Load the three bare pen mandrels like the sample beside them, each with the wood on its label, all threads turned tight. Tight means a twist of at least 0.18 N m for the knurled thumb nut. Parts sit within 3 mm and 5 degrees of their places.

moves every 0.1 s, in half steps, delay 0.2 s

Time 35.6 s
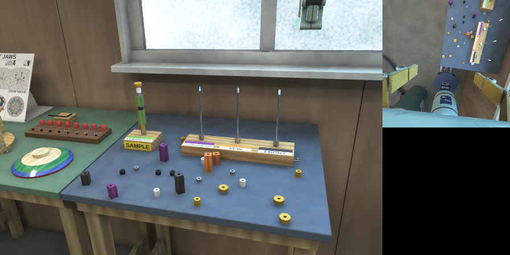C524 R553522410500600500528500596176e655381392

hold
B505500500
B517500500
B531500500
B536499500
B530499500
B516500500
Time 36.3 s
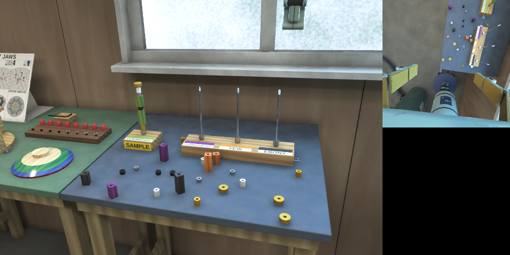C524 R544522412499600500528500596176e649381394

hold
hold
hold
hold
hold
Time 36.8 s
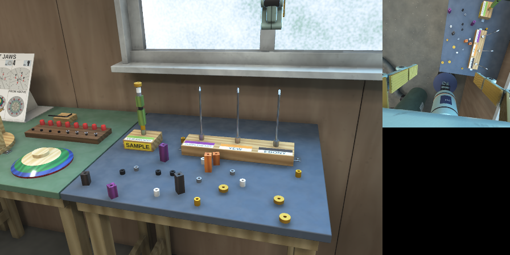C524 R538521414500600500528500596176e641381396

hold
R506518508500516500460
R514540517500532500460
R523564528500540500460
R531580534500544500500
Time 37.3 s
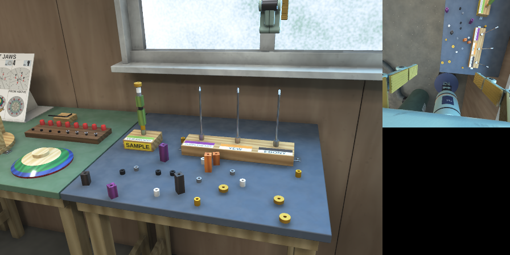C524 R539524416500600500536500593176e641381397

R533590537501546502460
R535592539501546502460
R535590539503546500460
R535592539503546500460
R535592539503546500460
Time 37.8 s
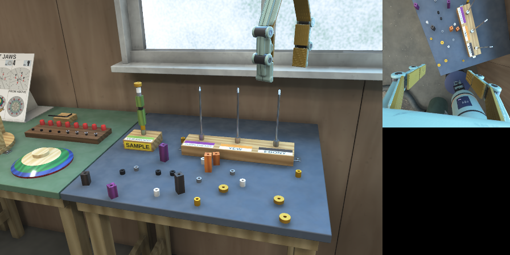C524 R548548425500600498572501569131e633384402

R536592540503546500460
R535592539503546500460
R535590539504546499460
R535590539504546499463
R533592537504546502500
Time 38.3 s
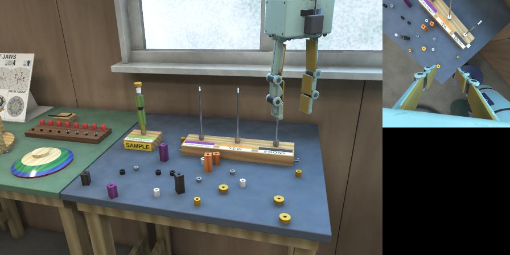C524 R557574436500600498595500530060e619390413

R533590537503546500500
R533586537504544499500
R528574531504540499500
R522558523503534500500
R515540519503522500500
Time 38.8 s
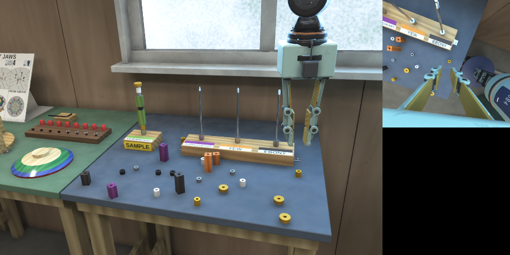C524 R566599447500600499599499487030e602401429

R510526512503512500500
R505510503503506500500
hold
R500500500
hold
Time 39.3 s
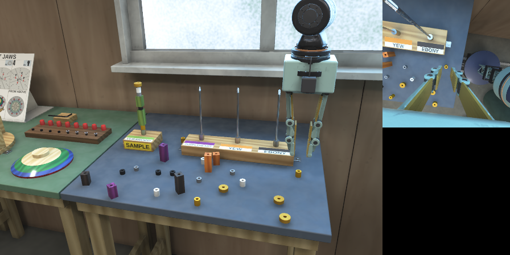C524 R570607450500600500596500471030e595408436

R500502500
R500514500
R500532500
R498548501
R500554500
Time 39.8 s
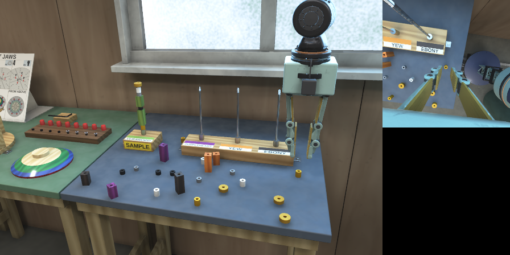C524 R570609450500600500596500471030e593409437

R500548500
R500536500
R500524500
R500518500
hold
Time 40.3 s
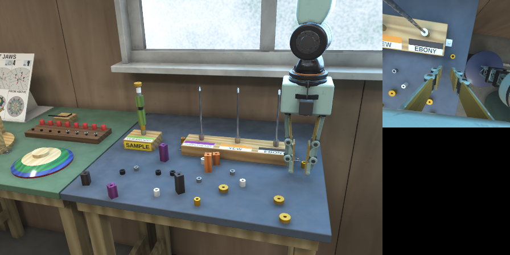C524 R569621450500600500596500471030e582419443

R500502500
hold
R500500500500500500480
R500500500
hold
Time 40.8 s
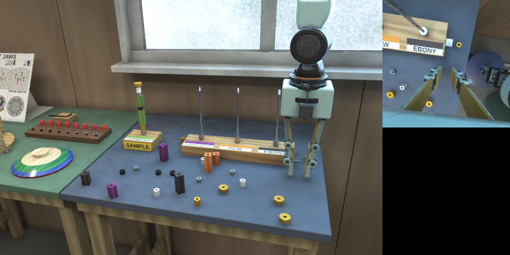C524 R569623450500600500596500471030e580421444

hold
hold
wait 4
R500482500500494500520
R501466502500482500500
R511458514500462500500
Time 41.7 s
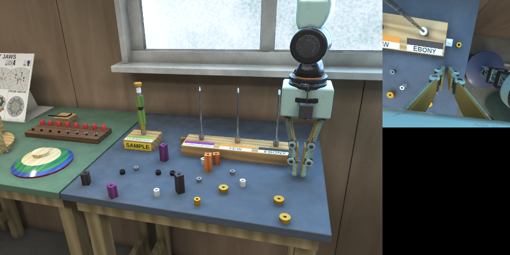C524 R569623450500600500596500472010e580421444

R520462527500444500500
R528468537499436498500
R532474541499434498500
R533480546500436500500
R532482541502434499500
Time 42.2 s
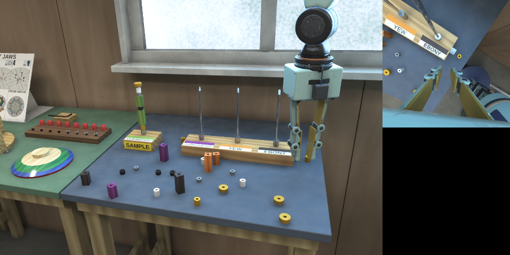C524 R574612456500600500598500518030e592412444

R529484535502432499500
R524488532502436499500
R521488529502442499500
R514492520502458499500
R510494512502476499500
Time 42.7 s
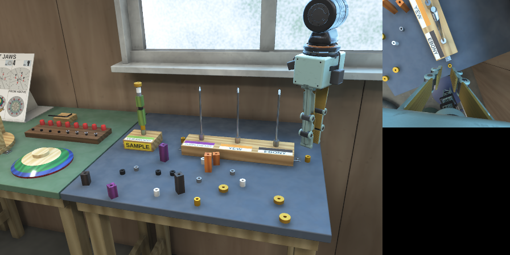C524 R582608467499600499570501572030e602408450

R504498505502490499500
hold
hold
hold
R500516500
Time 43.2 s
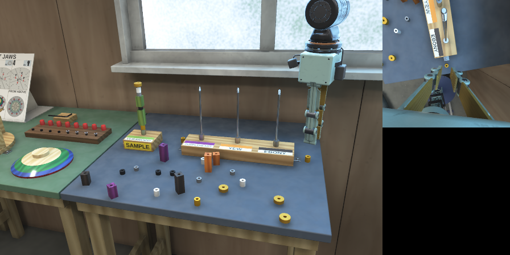C524 R584607469500600500557501582030e605407451

R500532500
R498548501
R502552499
R500548500
R500538500
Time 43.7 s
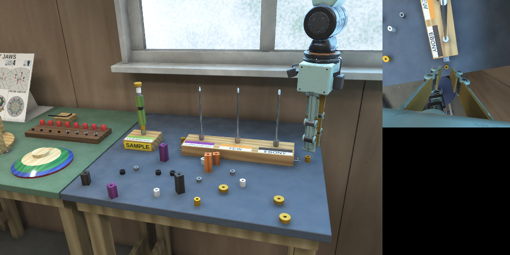C524 R584615469500600500557500582030e600413455

R500526500
R500516500
R502508499
hold
hold
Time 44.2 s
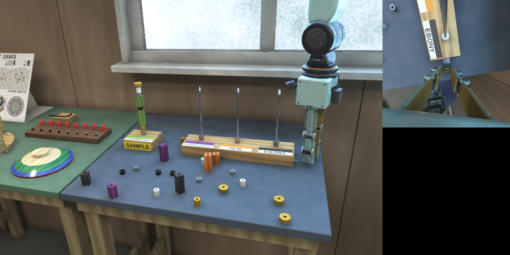C524 R584623469500600500557500582030e593421461

R500498500500500500480
hold
hold
hold
hold
hold
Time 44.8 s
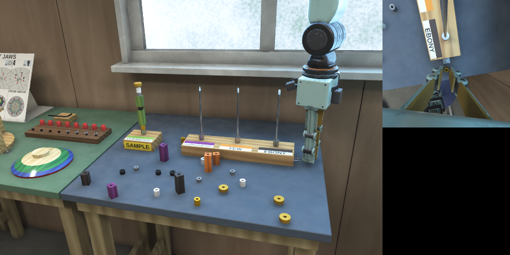C524 R584623469500600500557500582015e592421462

hold
R500500500500500500494
R500500500500500500504
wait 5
R500480500
R498456501500502500500
R493428504500514500500
R482414507499528498500
R478404508499548498500
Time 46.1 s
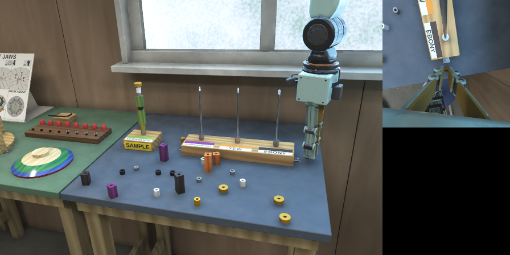C524 R583618469500600500558500582014e596417459

R475402510499566498500
R475402510499574498500
R473402512500576500500
R473402512500574500500
R473404512498572501500
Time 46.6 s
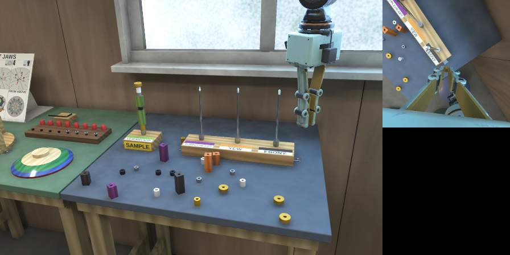C524 R578592471500600500590500544014e614399442

R466412515497566500500
R458424519499554498500
R449456524499538498500
R448486522500522500500
R456506518501510502500
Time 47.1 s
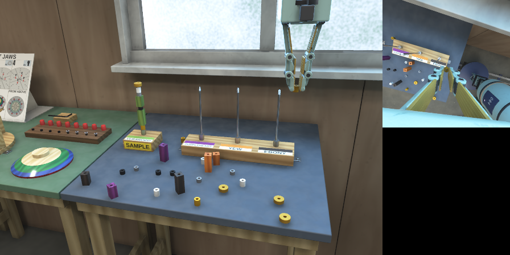C524 R569567475500600500598500481014e627390429

R472506510
R487504506
R497502503500500503500
hold
hold
